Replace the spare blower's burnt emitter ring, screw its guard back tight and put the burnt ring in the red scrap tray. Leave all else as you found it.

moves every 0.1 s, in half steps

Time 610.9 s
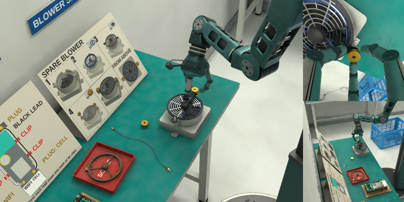C543 R521741518500600500548500588032t500477653i521512653m479512652e564678478

Rt500506500i495497500m504498500
Rt500506500i495497500m504498500
Rt500506500i495497500m504498500
Rt500500499i499499499m502499500
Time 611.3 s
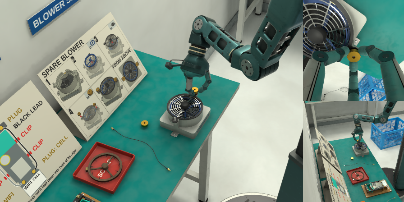C543 R521741518500600500548500588023t500481653i517510654m482510653e564678478

Rt500506497i492495496m506496497
Rt500511494i486492492m512493493
Rt500515493i481489490m517490491
Rt500511495i487492493m511494494
R500500500500512500500
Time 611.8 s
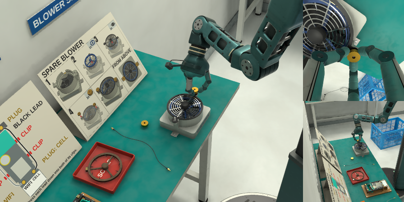C543 R521741518500600500548500588020t500483652i516509653m483510652e564678478

R500500500500528500500
R502500500500546500500
R502500500500560500500
R502500500500566500500i487492493m511493494
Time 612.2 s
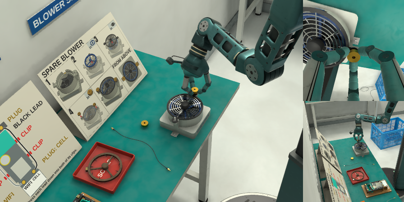C543 R520741518500600500576500564020t500483652i516509653m483510652e567679474

R502500500502566500500t500512494i485491492m513492493
R500500500502566500500t500514494i484490491m515491492
R500500498500566500500
R500500498500568500500
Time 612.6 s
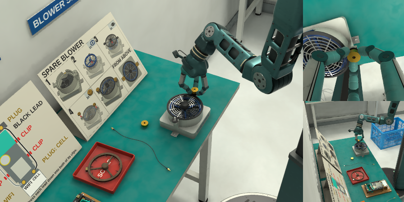C543 R520741518500600500598500521020t500483653i516509653m484509652e572681467

R500500498500568500500t500512494i484490491m514492493
R500500498500566500500t500514493i483490490m515491492
R502500498502566500500
R502500498502566500500
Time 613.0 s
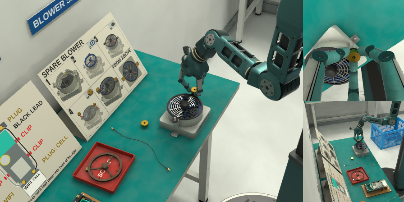C543 R520741519500600500596500472020t500483652i516509653m484509652e575681460

R500500498500564500500
R500500498500552500500
R500500498500538500500
R500500498500522500500
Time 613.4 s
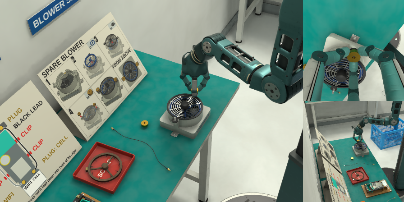C543 R520741519500600500582500443020t500483652i516509653m484509652e577681458

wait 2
Rt500510495i487492493m512493494
Rt500503498i495497498m504498498
Rt500499500i501500500m499500500
Rt500499500m499501500
Rt500499500i501501500m498501500
Rt500498500i501501500m498501500
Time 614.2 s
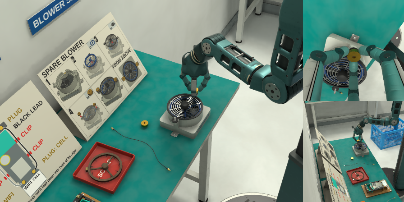C543 R520741518500600500580500440024t500481653i518511653m482510652e577681457

Rt500494500i504503499m495503500
Rt500493500i506503499
Ri504502500
Ri502501500
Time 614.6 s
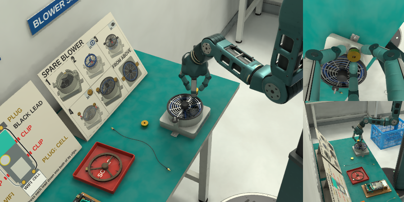C543 R520741518500600500580500440036t500474653i523513652m478513652e577681457

R500498500500496500500
R500498500500480500500
R500500500500460500500
R500502500500436500500
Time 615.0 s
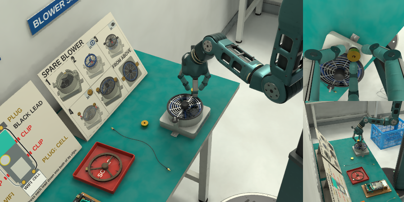C543 R520741518500600500588500452037t500473653i523513652m477513652e577681458

R502500500500418500500
R500500500500410500500
R500500502500406500500
R500500502500406500500
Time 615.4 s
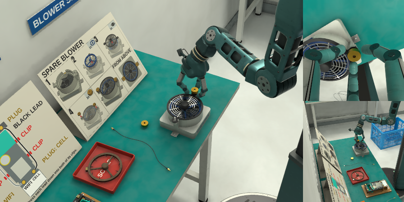C543 R521741518500600500599500514037t500473653i523513652m477513652e573681464

R500498502500406500500
R500500502500408500500
R500500500498410500500
R500500500498426500500
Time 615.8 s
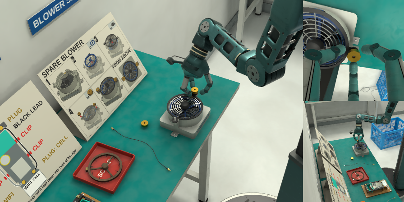C543 R521741518499600501568500573037t500473653i523513652m477513652e567679474

R498498500500446500500
R500500500500472498500
hold
hold
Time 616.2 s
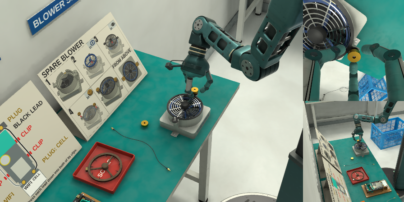C543 R521741518500600500547500588037t500473653i523513652m477513652e564678478

hold
R500500500500500500500t500506500i496498500m503498500
hold
Rt500506500i496498500m504498500
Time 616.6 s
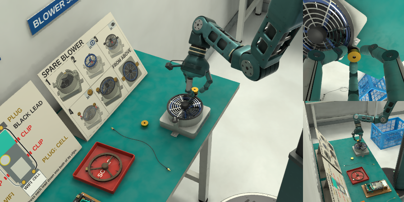C543 R521741518500600500547500588029t500478653i520512652m479512652e564678478

Rt500506500i496498500m504498500
Rt500506500i496498500m504498500
Rt500506500i496497500m504498500
Rt500500499i500500499m501499500
Rt500506496i493496496m506497497
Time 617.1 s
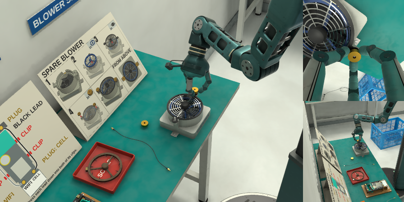C543 R521741518500600500547500588023t500482654i518511653m482510653e564678478

Rt500511494i487492493m512493494
Rt500515493i482490491m516491491
R500498500500508500500
R500498500500520500500t500510496i488493495m510494495
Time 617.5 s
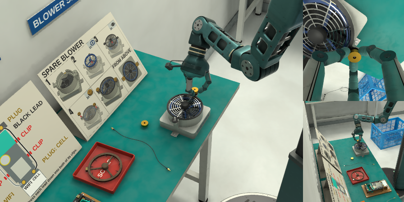C543 R521741518500600500548500588020t500484652i517510652m484509652e564678478

R500498502500538500500t500509496
R500498500500554500500
R500498500500562500500
R502500500500566500500t500510495i487493493m511494494
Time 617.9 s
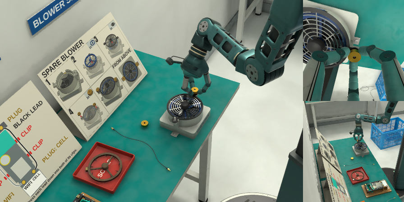C543 R520741518500600500577500564021t500483652i517510653m483510652e568680473

R502500502502566500500t500512495i486492492m513493493
R502498500502566500500t500513494i484491491m514492492
R502498500500566502500t500514494m515491492
R504500500500566502500
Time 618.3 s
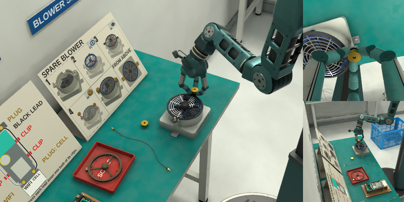C543 R520741518500600500598500521020t500483652i517510652m484510652e572681466

R502498498502566500500
R502498498502566498500
R502498498500566500500
R502498498500566500500
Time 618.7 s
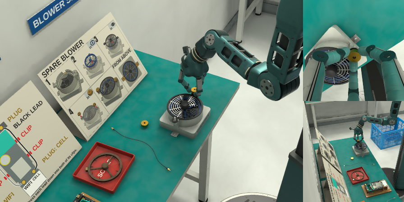C543 R520741518500600500596500472020t500483653i517510652m484509652e576681460

R502498498500560500500
R502498498502546500500
R500498498502528498500
R500498498500512498500
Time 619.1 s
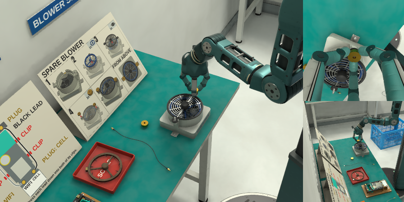C543 R520741519500600500581501441020t500483653i517510652m484509652e577681458

R502498498500504500500
R502498498
hold
Rt500507497i492495496m508495496
Rt500501500i499500500m500500501
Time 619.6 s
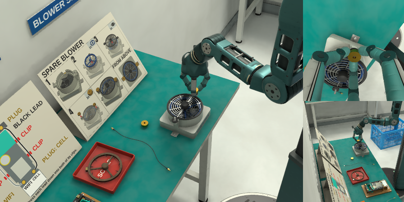C543 R520741519499600501580501440021t500483653i517510652m483510652e578681457

Rt500499500i501500500m499500500
Rt500499500i501501500m499501500
Rt500498499i501501499m498501499
Rt500498499i502501499m498501499
Rt500492499i505503500m495503500
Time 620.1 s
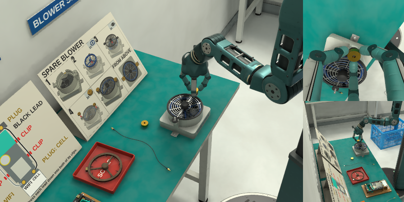C543 R520741518500600500580501440027t500479653i520512652m481511652e578681457

R500500500
Rt500495500i502501501
Rt500499500
R500500500500490500500
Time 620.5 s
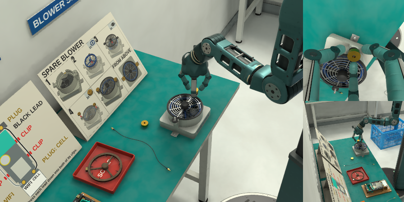C543 R520741518500600500580501441037t500473652i523513653m477513652e578681457

R500500500500472500500
R500500500500448498500
R500500500500424498500
R500500502498412500500
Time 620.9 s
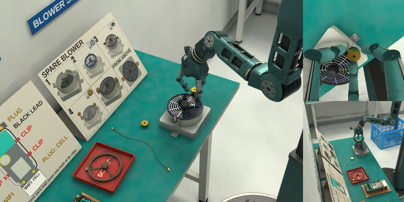C543 R521741518501600500598499480037t500473652i523513653m477513652e576681460

R500500502498408502500
R500500502500406502500
R500498500500406500500
R500498500500408500500
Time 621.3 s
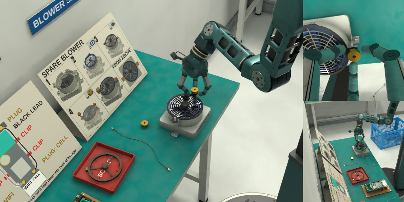C543 R521741518500600501588500547037t500473652i523513653m477513652e571681468

R500500502500408500500
R500500502500418500500
R500500500498436498500
R500500500498458498500
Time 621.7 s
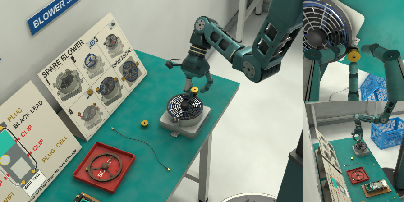C543 R521741518500600500551500586037t500473652i523513653m477513652e565679477

hold
R500500500500496500500
hold
hold
Rt500505500i495497499m504498500
